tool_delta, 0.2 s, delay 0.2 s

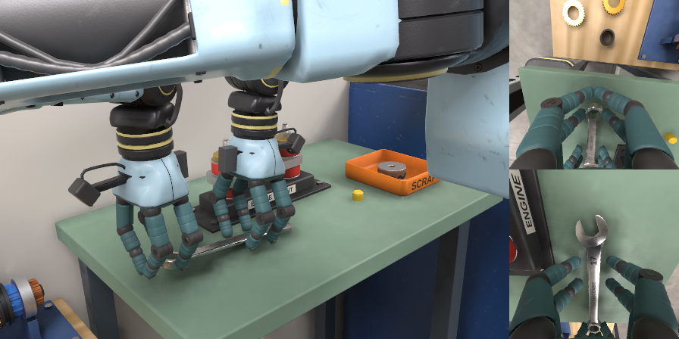R -19 325 641, -8 99 -8, 67 0 -74, 33, tips 18 -25 130, 19 24 131, -19 25 131, -19 -25 131. L -124 310 545, 0 100 0, -71 0 71, 0, tips 19 6 130, 19 -7 130, -19 -19 131, -19 18 131. Base. Camera 346, -1 35 94, 100 4 0

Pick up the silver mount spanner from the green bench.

R501501502500500500499t501501500i500499500m500499500r500501500 L500500500t500488493i500519489m500523490r500478490 B500500500
